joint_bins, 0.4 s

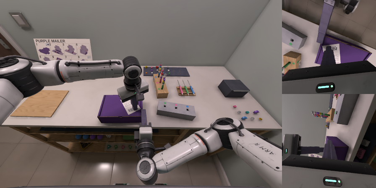R joints 50 14 -113 114 147 108 -165, 433 -13 867, 98 3 -21, -21 1 -98, 0. L joints 86 18 -95 92 83 -83 105, 459 33 871, 5 0 -100, -49 87 -3, 0. Torso joints 359. Base. Head 0 48. Camera 147 0 1327, 67 0 -74, 0 -100 0

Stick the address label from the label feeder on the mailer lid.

128 128 128 128 128 128 128 1 124 127 126 126 124 131 127 0 128 128 128 128 128 128
